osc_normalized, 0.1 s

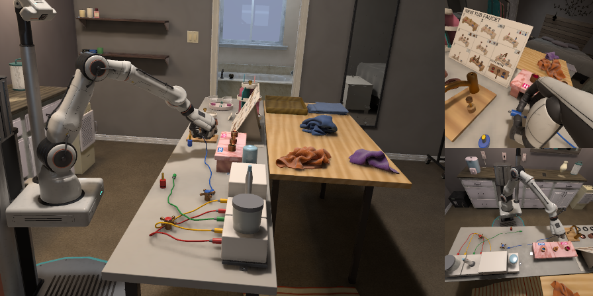R 634 431 61, 1 35 -94, 100 -3 0, 0, tips 25 50 155, 27 79 156, 9 64 89, -14 61 80, -31 60 72. Base. Camera 547 -1403 672, 9 94 -34, 100 -8 4

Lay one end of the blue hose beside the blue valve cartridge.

[-0.013, 0.028, -0.099, 0.005, -0.002, 0.050, 1.00, 0.000, 0.000, 0.000, 0.000, 0.000, 0.000, 0.000, 0.000, 0.000, 0.000, 0.000, 0.000, 0.000, 0.000, 0.000, 0.000, 0.000, 0.000]
